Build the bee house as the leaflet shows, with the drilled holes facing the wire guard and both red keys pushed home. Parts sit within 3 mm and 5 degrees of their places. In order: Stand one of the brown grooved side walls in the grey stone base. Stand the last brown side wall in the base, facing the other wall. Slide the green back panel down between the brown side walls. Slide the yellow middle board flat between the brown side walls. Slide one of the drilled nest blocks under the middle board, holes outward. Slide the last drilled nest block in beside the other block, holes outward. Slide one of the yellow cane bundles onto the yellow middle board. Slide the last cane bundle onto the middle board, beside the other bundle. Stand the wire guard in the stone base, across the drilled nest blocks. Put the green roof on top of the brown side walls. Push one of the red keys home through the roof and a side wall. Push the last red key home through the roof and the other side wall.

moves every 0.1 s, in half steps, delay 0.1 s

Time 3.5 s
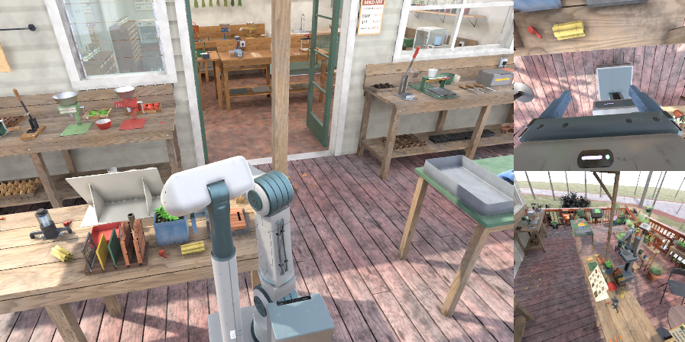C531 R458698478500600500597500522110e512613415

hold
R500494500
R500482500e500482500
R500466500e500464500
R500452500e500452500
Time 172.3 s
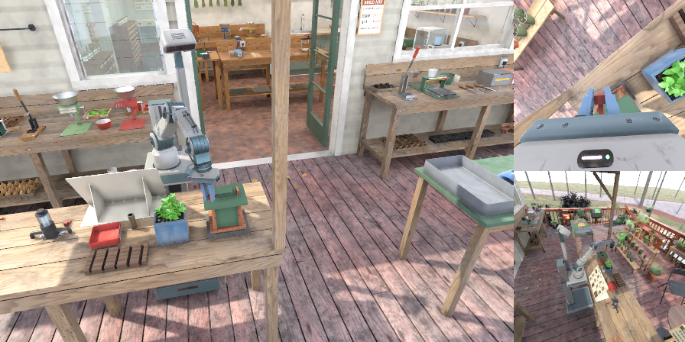C531 R455686513512598484406517531019e407624600

R547498555499442501500
R544502555500442500500
R544504555499442499500
R542508556497442500500
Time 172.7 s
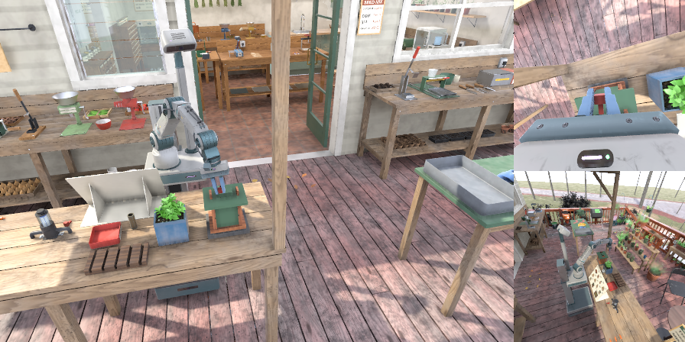C531 R464685525517598488402516490019e406620604

R539512559497442500500
R539514559497442500500
R538518558497440497500
R538520558497440497500
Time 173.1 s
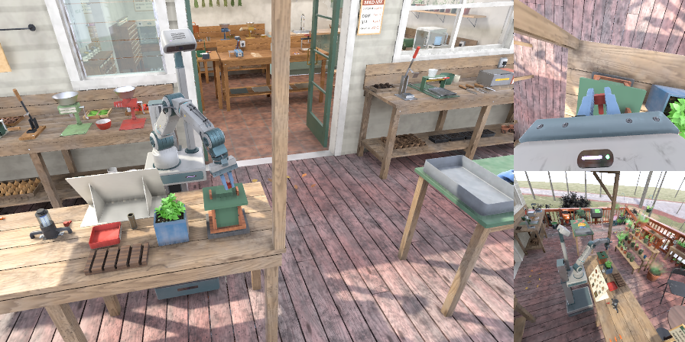C531 R473688537521597494414516451019e405618607

R537524556496442496500
R538524555496442496500
R537528553494442494500
R538530549493442496500
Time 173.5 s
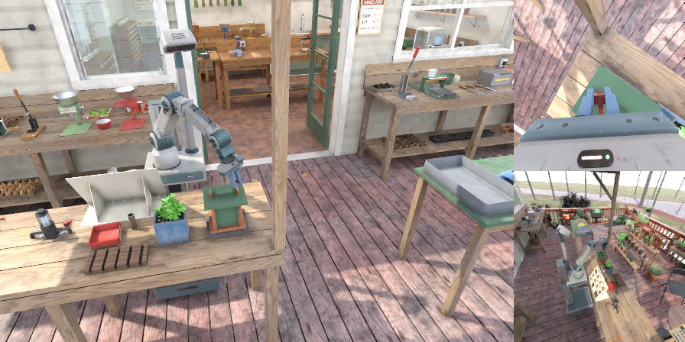C531 R480692548525597501442516420019e405617608

R537532548492444494500
R540534542490444493500
R537536536490444490500
R536536526488446490500
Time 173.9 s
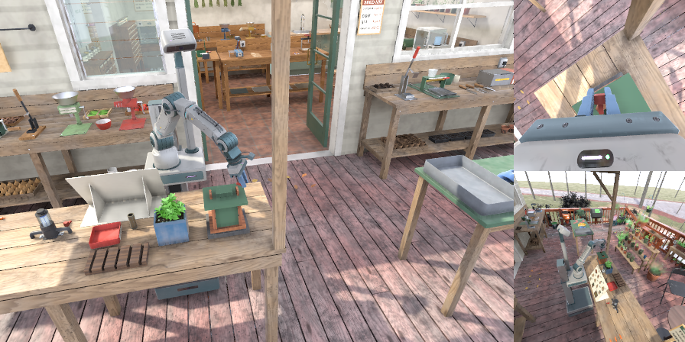C531 R488699558528596506479512403019e406618607

R529534516486450488500
R513530507488460490500
R494522500490472493500
R485512495494486494500
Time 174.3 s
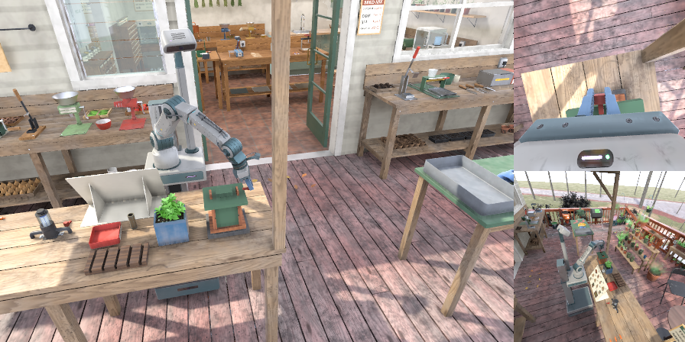C531 R494706562533594509515504401019e406621603

R484506498
hold
hold
hold
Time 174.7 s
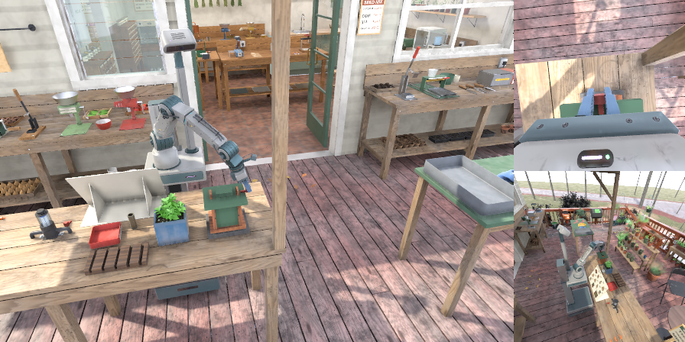C531 R491708562535593508521501402019e403621602

hold
R494500500
R490502498499500501500
R486502497
R487500495
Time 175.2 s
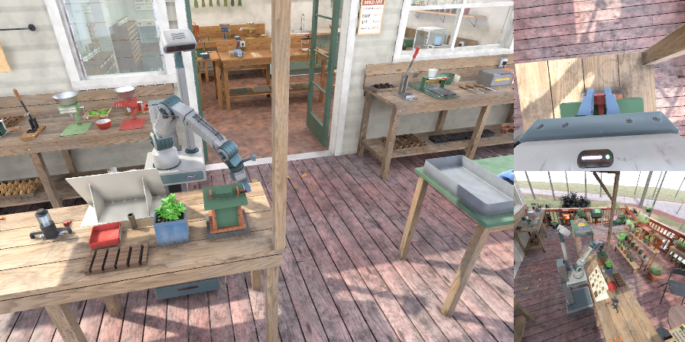C531 R490708561534594508521501402019e403620602

R486500497501500501500
R487500498
R487500498
R487500498
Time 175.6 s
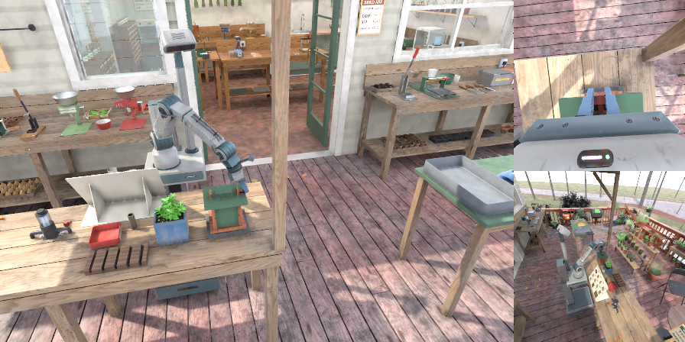C531 R487708561533594508521501402019e401620602

R487500498
R489500497
R489498497
R487500498
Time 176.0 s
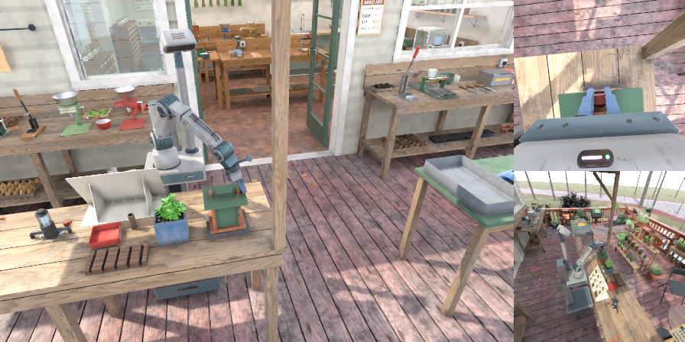C531 R485708560533594508521501402019e400619602

R487500498
R490500498
R493498498
hold
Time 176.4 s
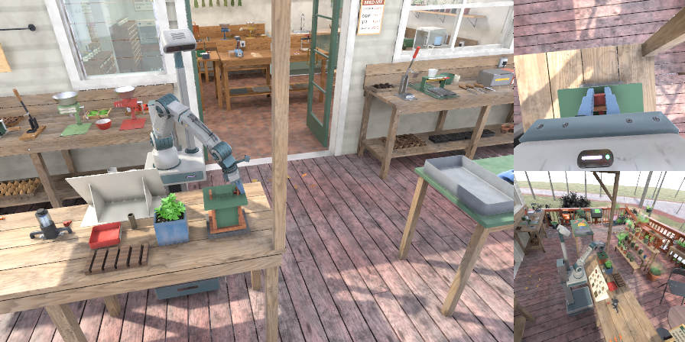C531 R483708560533594508521501402019e398618602

hold
R500500500
R500500500500500500515
hold
hold
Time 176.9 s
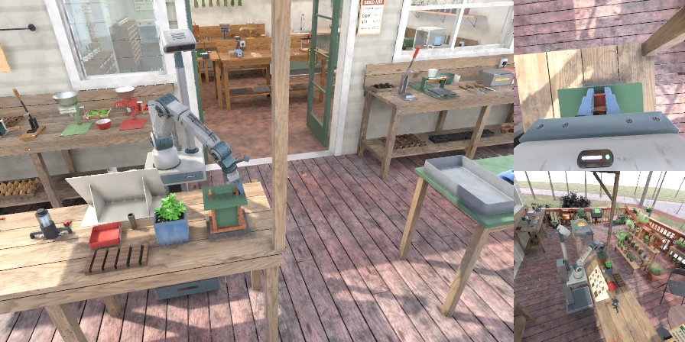C531 R483708560533594508521501402027e398618602

hold
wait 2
R497490500
R493478498
R484464498
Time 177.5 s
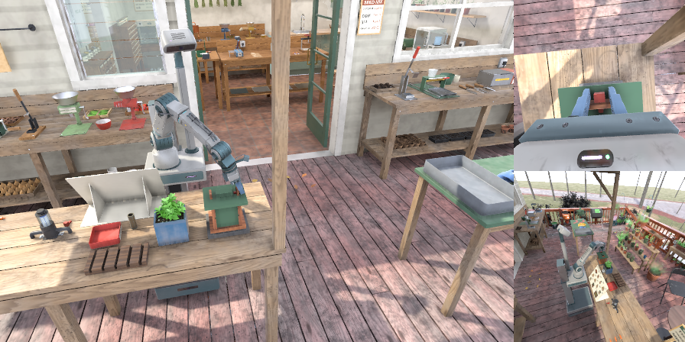C531 R482707560533594508521501402034e398618602

R475456499500502500500
R456450503500506500500
R435450507501508501500
R408452502503512503500
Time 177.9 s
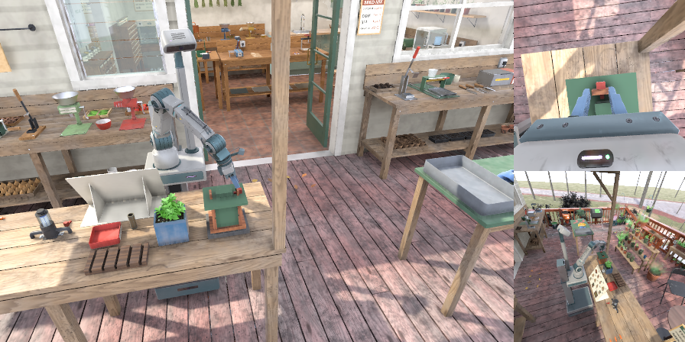C531 R476698560534594507518501402034e393613606

R388456496503514503500
R376466491504518504500e445458552
R373474488503520506503
R373482485503522506500
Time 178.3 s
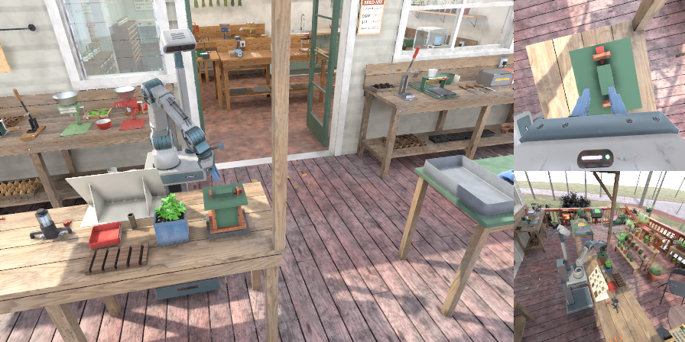C531 R453690559532595505507503400034e381603615

R372488481503522506500
R369494478504524504500
R372498478503524506500
R373500477503526506500
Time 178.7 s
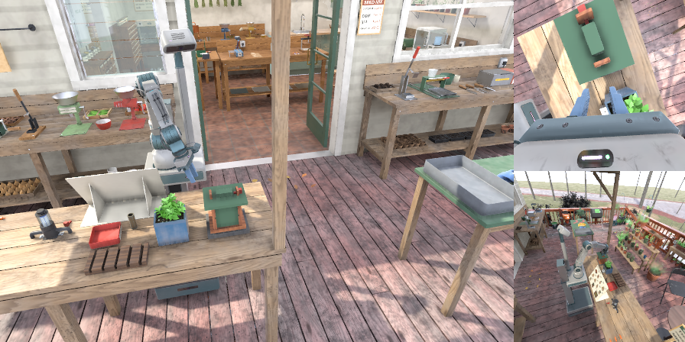C531 R427688554530595502491505401037e372598623

R373500477503526506500
R370504477503528506500
R372506478503530506500
R373506480501530504500
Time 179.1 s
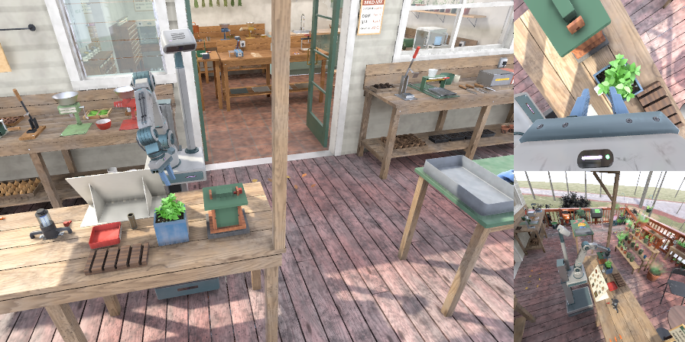C531 R401688549526596498472506404037e366596627

R373506480501530504500
R373508480501530504500
R373508480501532504500
R373508483500532503500
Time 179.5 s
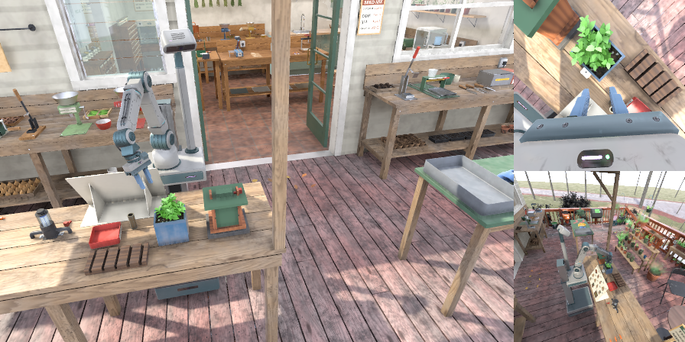C531 R375690544523597494452506413037e361596627

R373508483500532503500
R373510485500532503500
R373512485500532503500
R373512488500532503500
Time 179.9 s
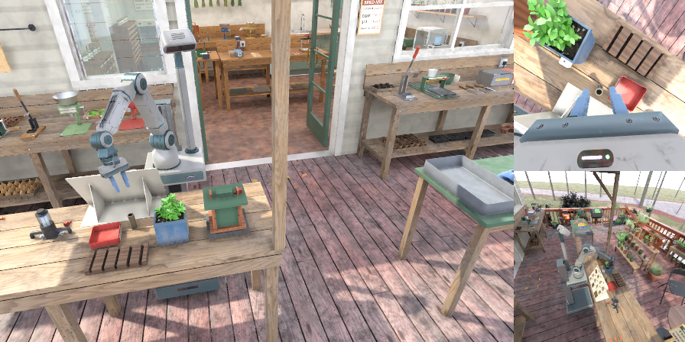C531 R350692540520597489433505426037e356598625

R373510491500532503500
R374510492499532501500
R373512494499532501500
R371512495499532501500
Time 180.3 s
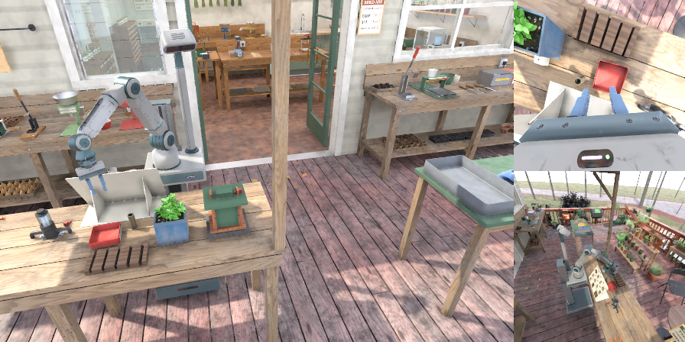C531 R324694538516597485418504443037e349601620

R371512498497530500500
R374514501497530500500
R374514507497530500500
R375516511497528500500
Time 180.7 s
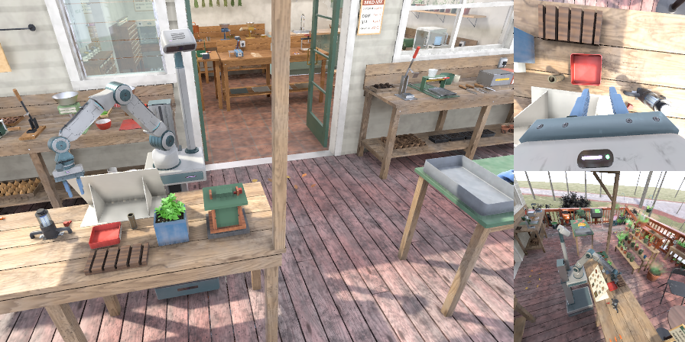C531 R298696537512597480408504462037e339606614

R375518517497528500500
R376522524497526500500
R382528529497526500500
R393540541496524498500
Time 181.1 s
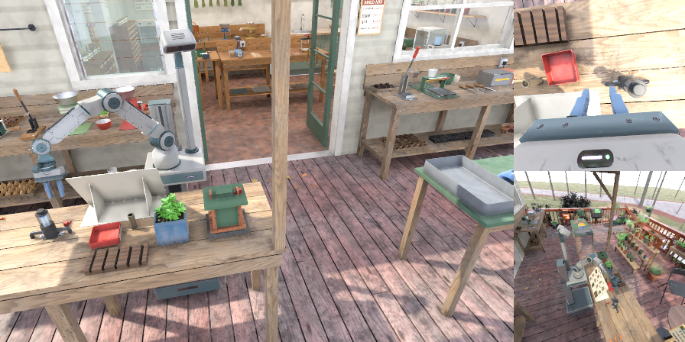C531 R272700540509597477402504480037e328612611

R410554547496524498500
R436568549497522500500
R466576546499518499500
R492578535499514499500
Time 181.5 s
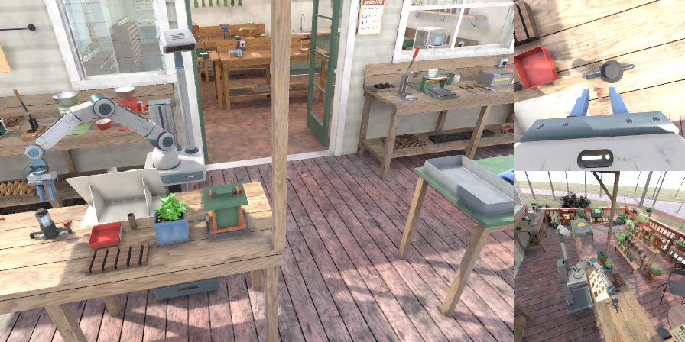C531 R255712549506596473400505496037e317619611

R504574524499512499500
R512572513497510500500
R514570509499508499500
R513568505500508500500
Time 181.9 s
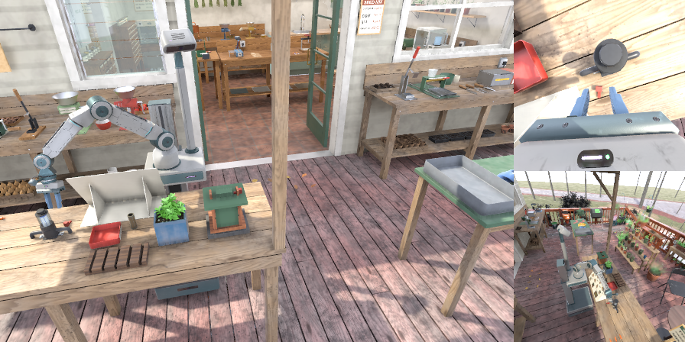C531 R256727553505596471400507504037e313622611

R508566500500508500500
R509562497
R503554500e485526484
R501538501500502500500
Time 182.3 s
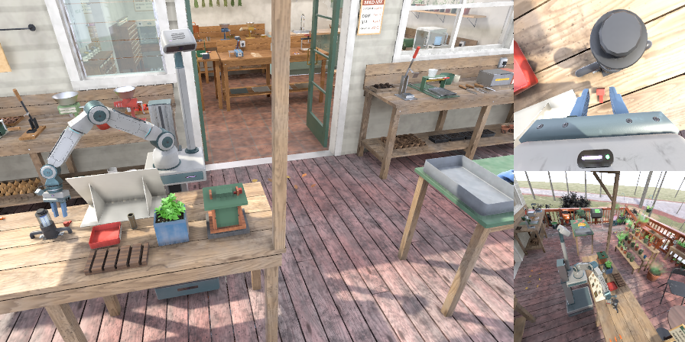C531 R258741553504596471401507509037e310626608

R501524499
R501510499
R500504500
hold
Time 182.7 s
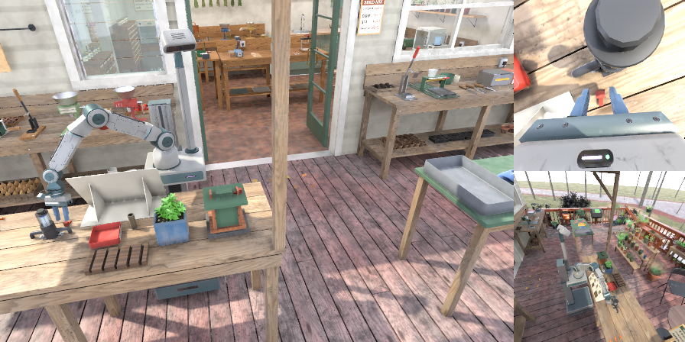C531 R258745553504596471401507510037e308629606

hold
R501508501
R501518501
R500532500
R501538499
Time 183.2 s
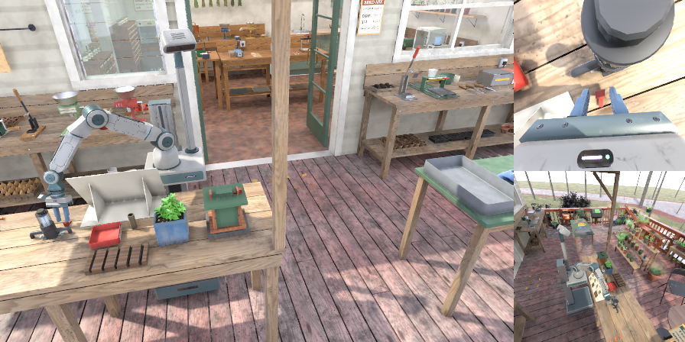C531 R258748553504596471401507510037e307630606

R501536499499500499500
R503526500
R499512501
hold
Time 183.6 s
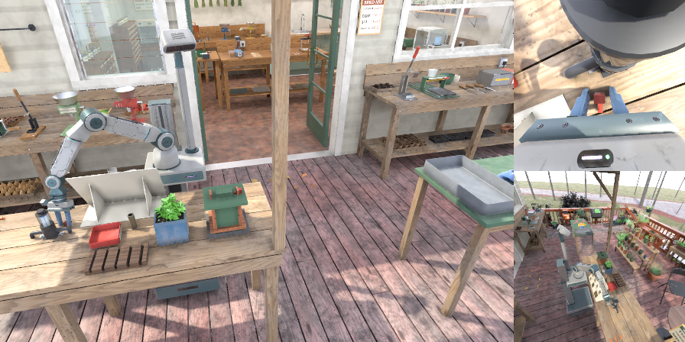C531 R258754553505595471401508510037e304634605

hold
R500500500500500500463
hold
hold
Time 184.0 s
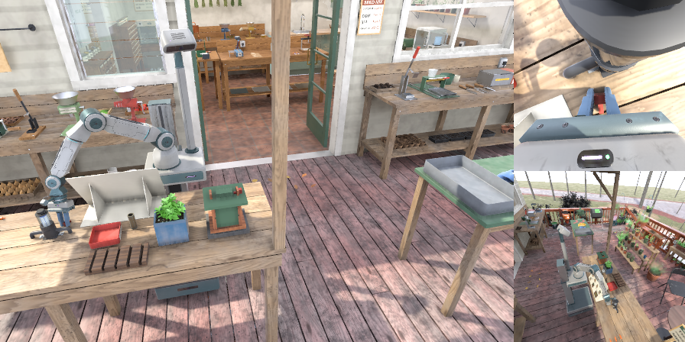C531 R258754553505595471401508510019e304635605

hold
R500496500
R500480500
R501464499
R500470500
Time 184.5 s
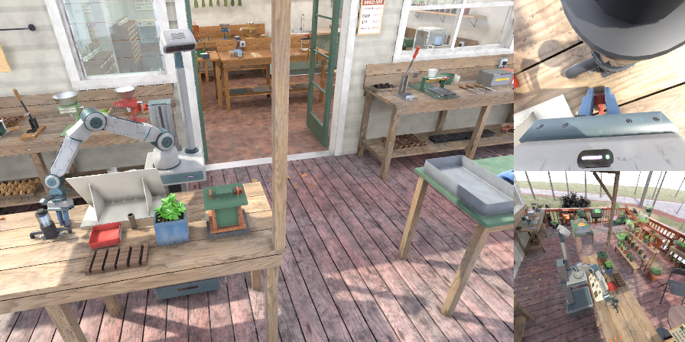C531 R258752553505595471401508510019e305634605

R501488501
hold
hold
R500490500
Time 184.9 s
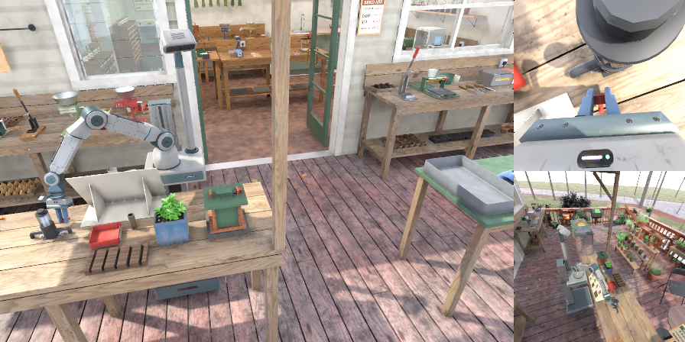C531 R258749553505595471401508509019e306632606

R500480500
R499464499
R499450499
R494434500
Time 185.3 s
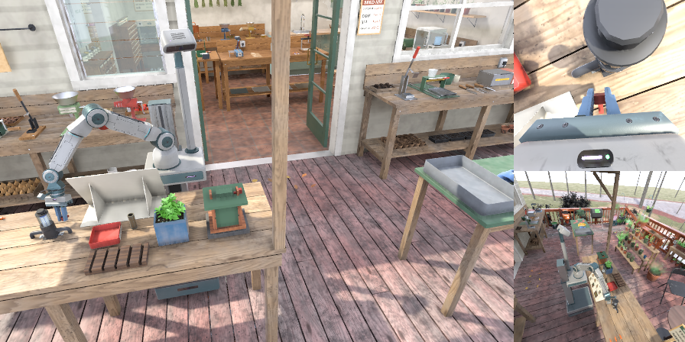C531 R258744553505595471401508510019e307630607

R489428500500502500500
R486424497500504500500
R485422493503506500500
R489418491503508500500
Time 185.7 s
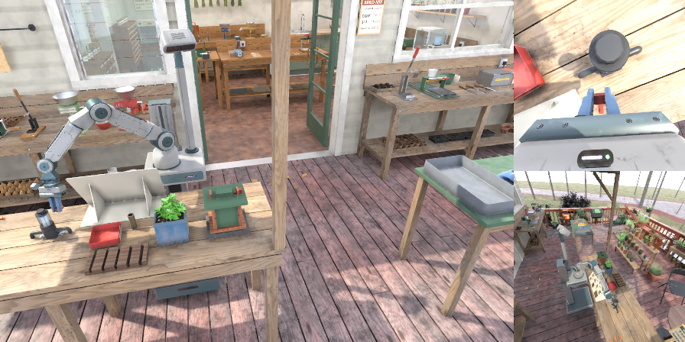C531 R256729553504595471401508511019e312623609

R493416487501510499500
R505410482501512499500
R518404475503514500500
R540402470503516500500
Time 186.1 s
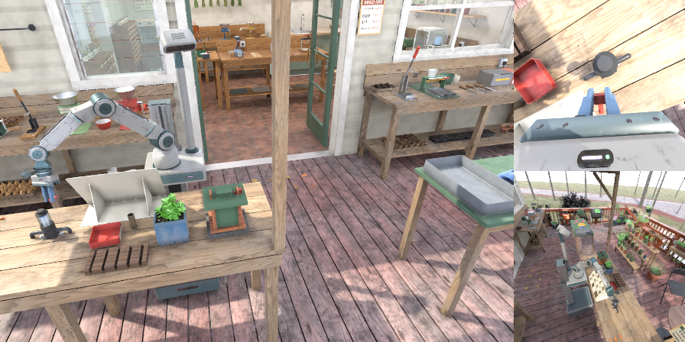C531 R256712550503596472402508519019e318618611

R563406468503518500500
R583418468503520500500
R600430469504520499500
R611446472506522500500
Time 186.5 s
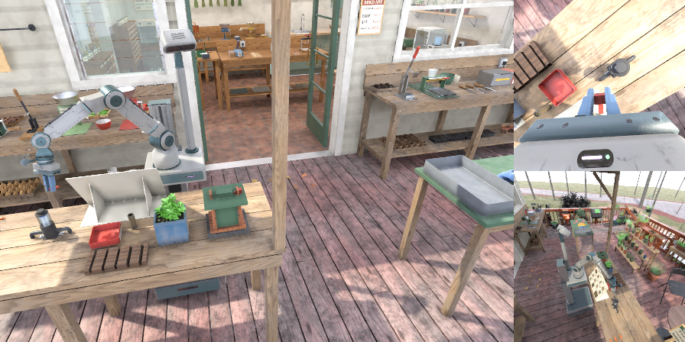C531 R269694544499597474406507532019e331610612

R617458478506522500500
R622468483503524500500
R625474486503524500500
R625480489503526500500
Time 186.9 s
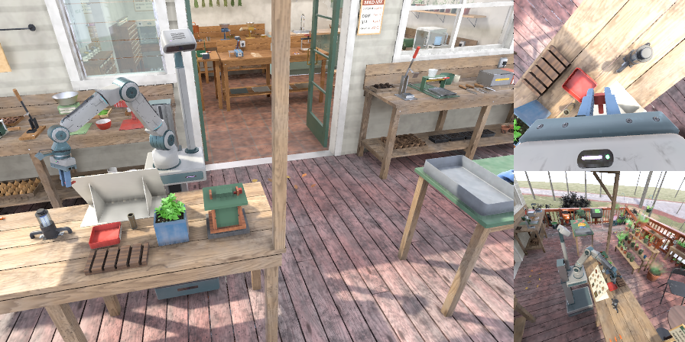C531 R294685540495597478412506547019e347602617

R626486491503526500500
R626490493503526500500
R626492496503526500500
R627494498503528500500
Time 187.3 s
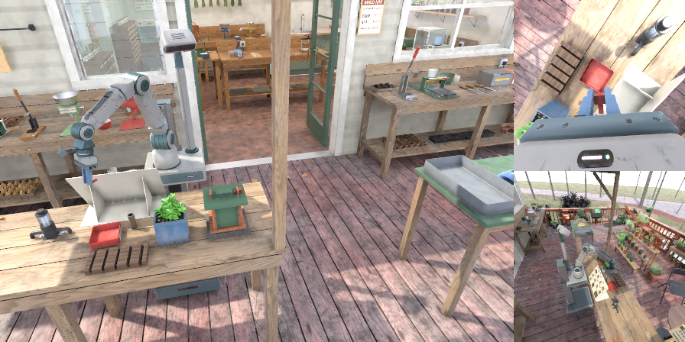C531 R319683539490598481422504562019e359597624

R629496499501528501500
R629498502501526501500
R627502503501526501500
R626506505501526501500
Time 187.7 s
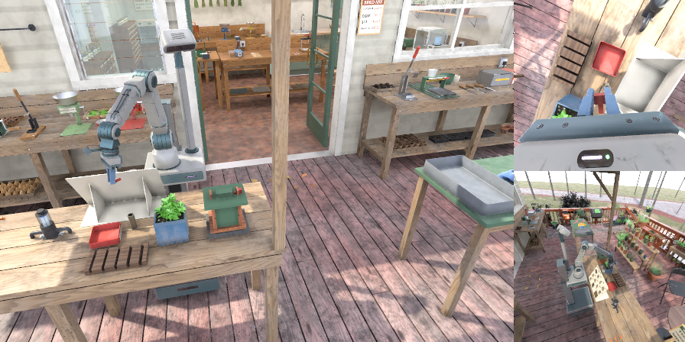C531 R345682540486598485435502576019e367595629

R627508506501526501500
R629508508500526503500
R629510508500526503500
R627516509499524501500
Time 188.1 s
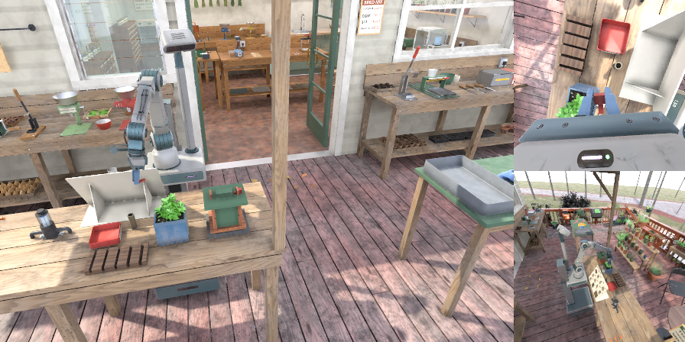C531 R371684542481597489450500587019e374596630

R627520509499522501500
R626524510499522501500
R626530510500520503500
R623538510500518503500
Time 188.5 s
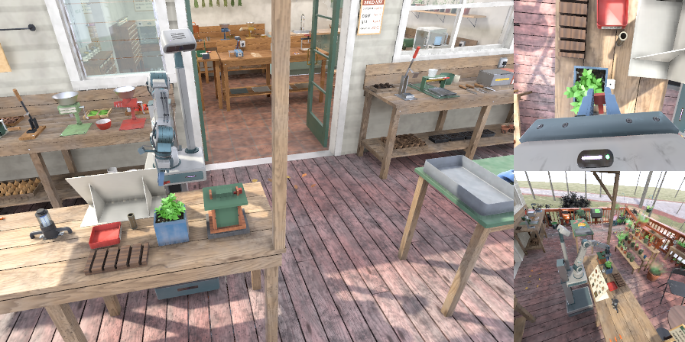C531 R397688545477597492464500593019e384598628

R619548509499518501500
R610560509499516501500
R602568508499514501500
R582564508500510500500
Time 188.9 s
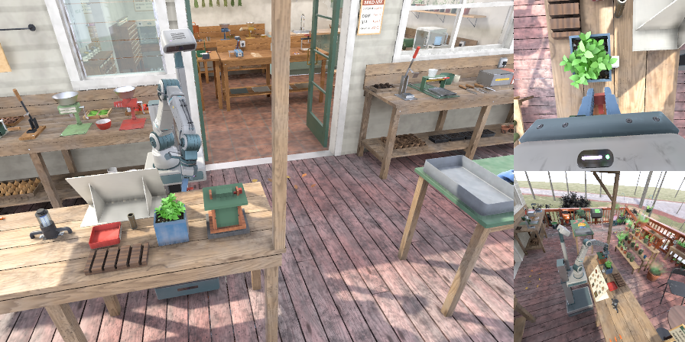C531 R420698547474596494476499597019e398605622

R562554507499506499500
R538534505
R521518505
R508506503500500500500
